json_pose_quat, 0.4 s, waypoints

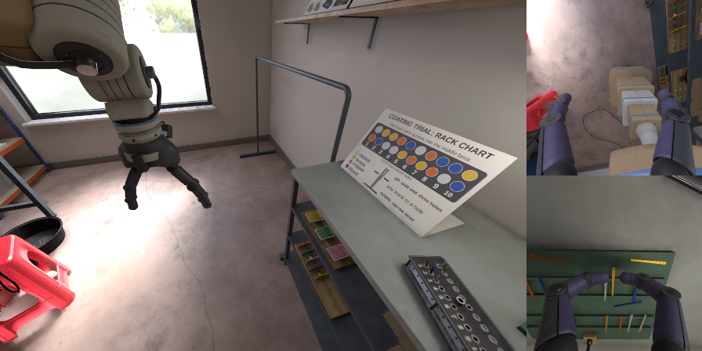R 144 -608 860, 0 1 -100, 97 24 1, 13, tips 0 -15 130, 0 15 131. L 400 177 1058, 0 0 -100, 0 -100 0, 126, tips 0 75 146, 0 -74 147. Base. Head -2 36. Camera 112 -6 1335, 81 -2 -59, -3 -100 0
{"right": {"position": [0.144, -0.608, 0.860], "rotation": [0.000, -0.617, -0.787, -0.004], "gripper": 0.013, "thumb": [0.000, -0.015, 0.130], "index": [0.000, 0.015, 0.131]}, "left": {"position": [0.400, 0.177, 1.058], "rotation": [0.001, -1.000, 0.000, 0.001], "gripper": 0.126, "thumb": [0.000, 0.075, 0.146], "index": [0.000, -0.074, 0.147]}, "base": [0.000, 0.000, 0.000], "head": [-0.032, 0.631]}

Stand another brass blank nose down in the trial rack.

{"right": {"position": [0.144, -0.609, 0.857], "rotation": [-0.001, -0.628, -0.779, -0.002], "gripper": 0.014}, "left": {"rotation": [0.001, -1.000, 0.000, 0.000]}}
